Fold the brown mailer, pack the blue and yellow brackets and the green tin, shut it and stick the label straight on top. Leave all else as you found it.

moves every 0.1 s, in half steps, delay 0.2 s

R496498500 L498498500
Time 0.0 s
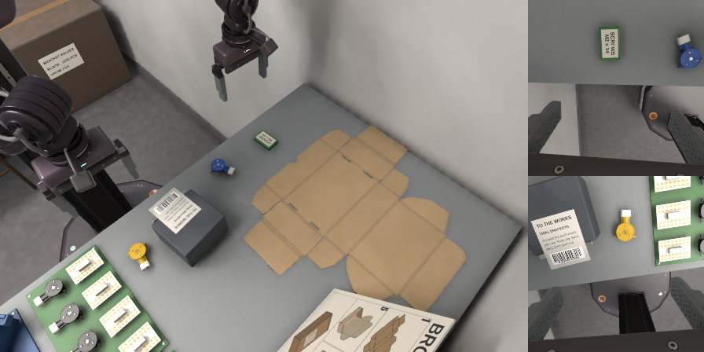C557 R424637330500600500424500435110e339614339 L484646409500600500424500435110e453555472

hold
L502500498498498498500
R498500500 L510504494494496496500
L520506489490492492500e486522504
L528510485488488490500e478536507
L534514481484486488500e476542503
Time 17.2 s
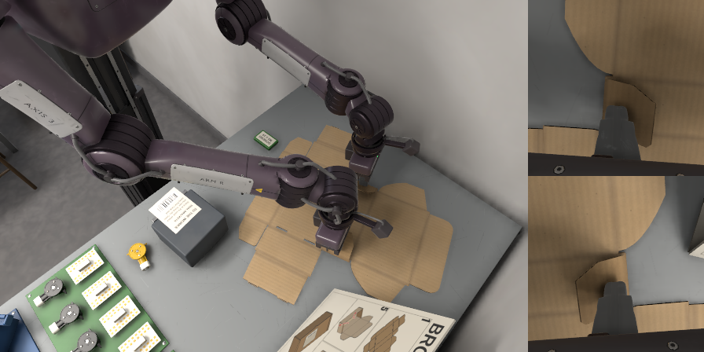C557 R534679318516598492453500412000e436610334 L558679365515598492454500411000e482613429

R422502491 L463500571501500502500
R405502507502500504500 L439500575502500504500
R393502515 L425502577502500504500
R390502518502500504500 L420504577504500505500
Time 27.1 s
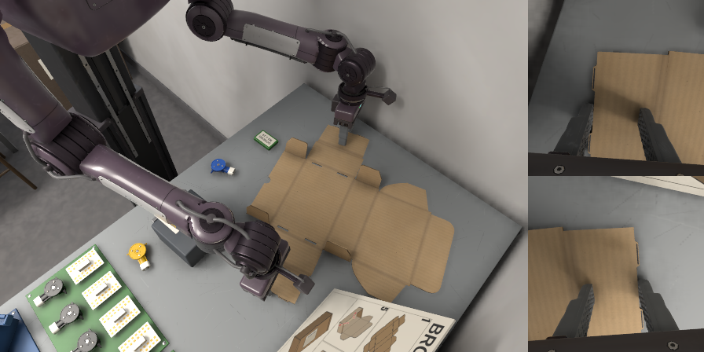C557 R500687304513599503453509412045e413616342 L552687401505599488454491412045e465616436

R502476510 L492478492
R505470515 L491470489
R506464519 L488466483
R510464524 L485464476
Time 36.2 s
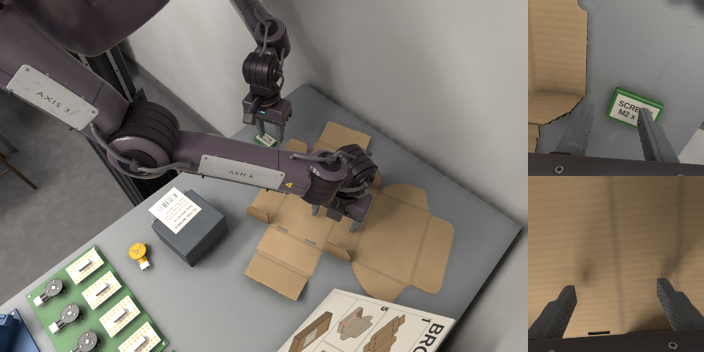C557 R536685337500600500588500453082e452600332 L501680396509599495412510547044e466606476

R488518503 L508496494
R486518504 L509490491
L511482491
L519474487
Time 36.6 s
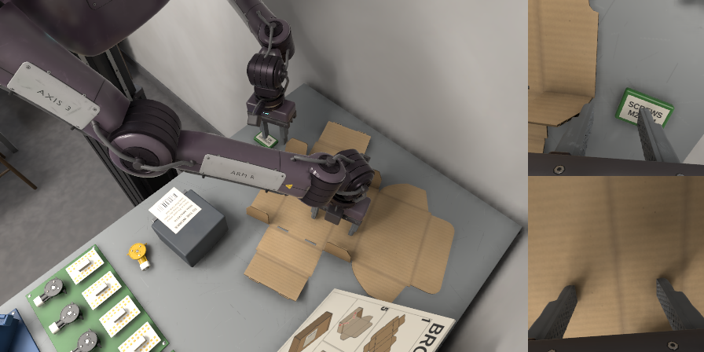C557 R536687337500600500588500453081e453599332 L504679395509599495412510547044e465608473

L524472485
L531474482
L537476479
L537482479
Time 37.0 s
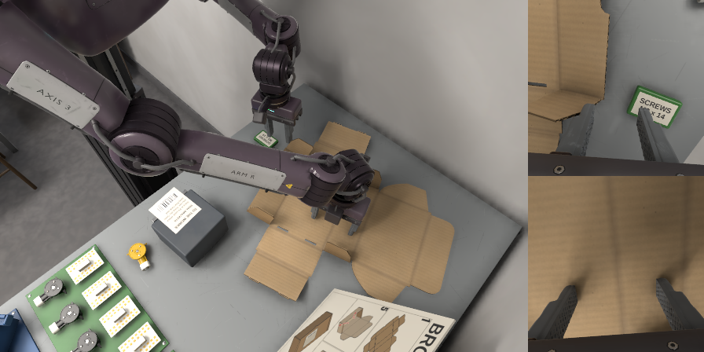C557 R536687337500600500588500453080e453599332 L507675393509600496412510547043e458612462

L531490482500500500500e488512448
L505500498
L473510514
L456518519499500498500
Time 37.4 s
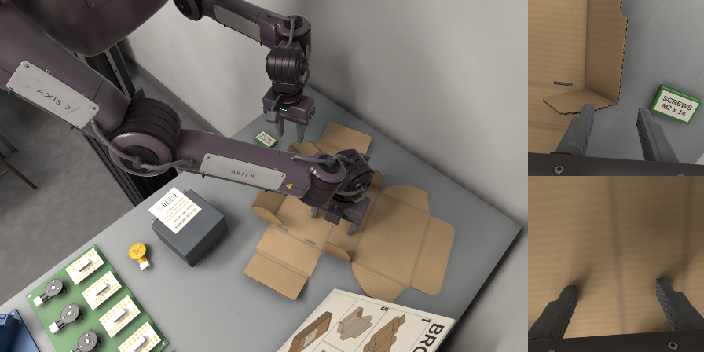C557 R536687337500600500588500453080e453599332 L514671389509599495412510547043e454615453

R488518503 L452522510498500496500
L461518476497500497500
L473512438497500497500
L492514418498500495500
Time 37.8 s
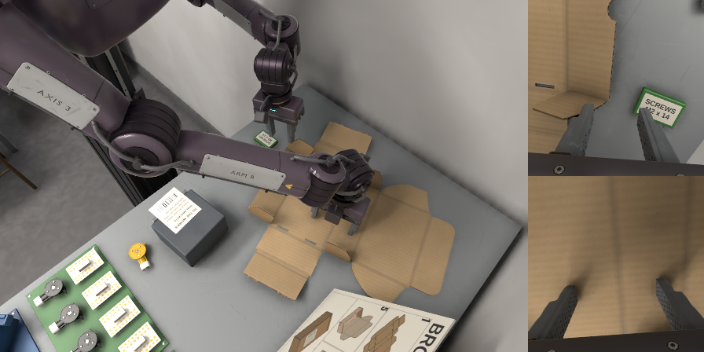C557 R536687337500600500588500453080e453599332 L505675391511599495412512547044e462610468

L506522421
L508534440497500497500
L504540459497500497500
L510524478
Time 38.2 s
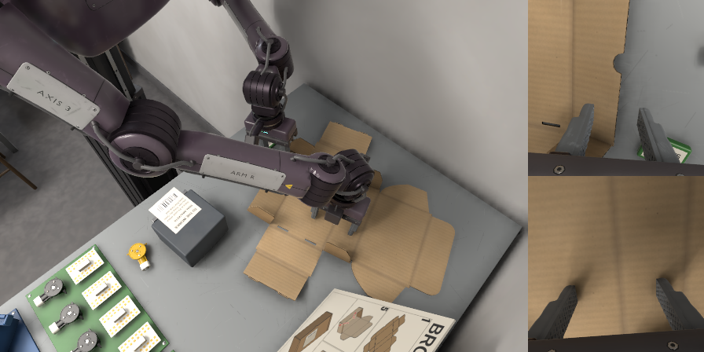C557 R536687337500600500588500453080e453600332 L504679375513599493413515546044e475612460

R488518503500500500500 L516500486501500502500
L515482489502502505500
L519472489502500505500
L527472486502498504500
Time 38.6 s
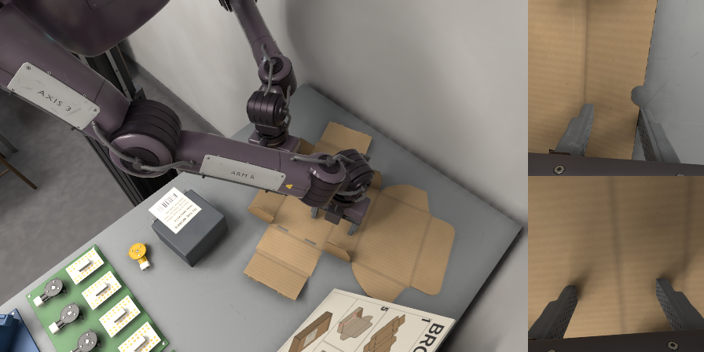C557 R536687337500600500588500453080e453599332 L506683370513599494413514547045e476613455

L532474484502498504500
L535480480501498506500
L535486480502500505500
L532492484502500504500
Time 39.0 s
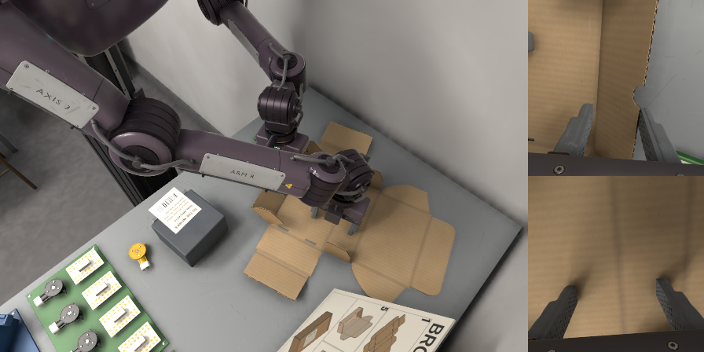C557 R536687337500600500588500453080e453599332 L510677368508600496412509547045e469616444

L530496484501498502500
L526502489501498502500
L520504491501500502500
L512504497
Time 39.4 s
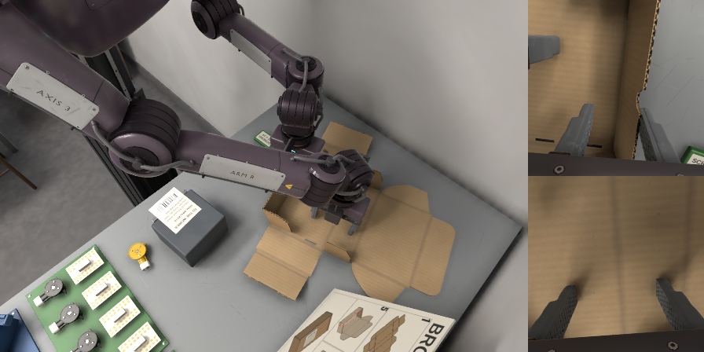C557 R536687337500600500588500453080e453599332 L517676364504600498412504547045e470616435

hold
hold
L497502503500500500460
L493504505500500500460
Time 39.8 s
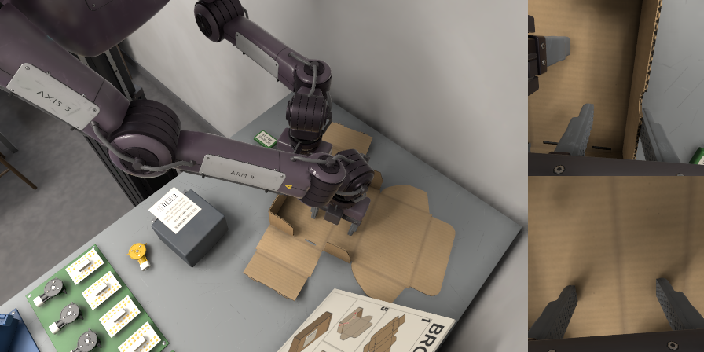C557 R536687337500600500588500453080e453600332 L518677364503600498412503547044e471616435

L488504507500500500460
L484502509500500500462
R490516502 L484502509
R491510500 L486502508
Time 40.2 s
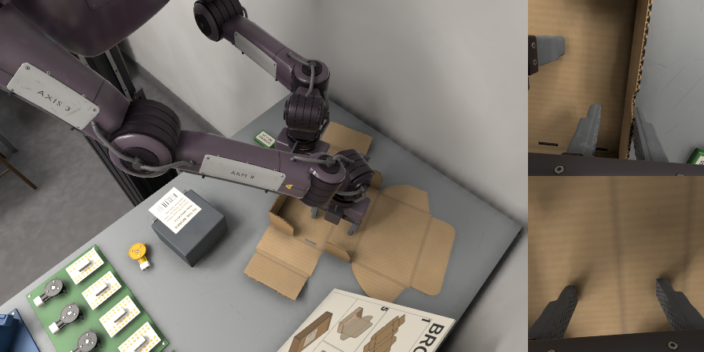C557 R536687337500600500588500453080e453599332 L516677365502600498412503548016e469616436

R499494494 L493502505499498498500
R510476483
R524466470 L495506504
R524470461 L495508504
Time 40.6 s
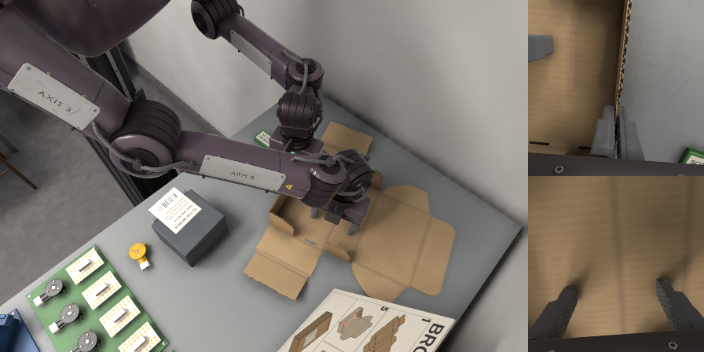C557 R536686336500600500588500453082e453599332 L514677366503600498412504547002e469616438

R513480459 L495512504
R498488457 L495514504
R485496456 L495516504
R480498459
